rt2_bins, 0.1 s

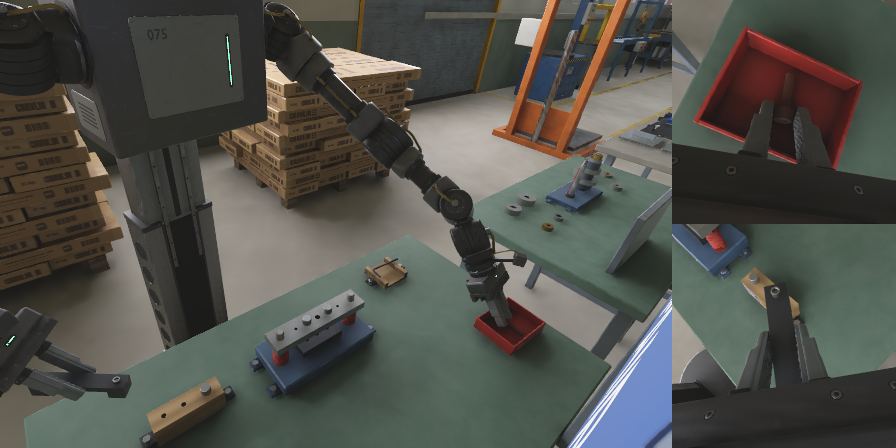R 354 -384 152, 50 50 -71, 70 -71 0, 24. L 760 342 26, 63 -2 -78, -2 -100 0, 22. Base. Camera 828 -402 670, -52 65 -55, 75 66 6

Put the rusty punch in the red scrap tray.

0 128 128 128 128 128 128 254 128 128 128 128 128 128 191 128 128 128
